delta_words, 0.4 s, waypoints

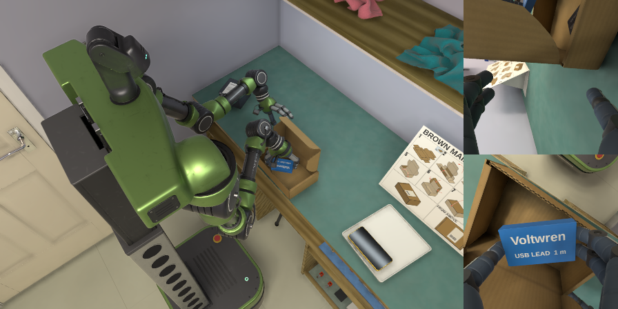R 73 1253 808, 8 100 5, -95 6 32, 81, tips 0 -51 145, 12 47 146, -12 47 147. L 96 1253 1012, 57 33 -75, -27 94 21, 116, tips 0 67 146, 12 -66 146, -12 -66 146. Base. Camera 2121, -9 82 57, 99 11 0

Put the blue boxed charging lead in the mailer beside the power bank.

R right 32 down 32 away 1 tipnear 2 ccw 6 tipleft 2 close 15t500511500i500491500m500491500 L right 0 tipaway 0 close 1i500500500m500500500 B500500500
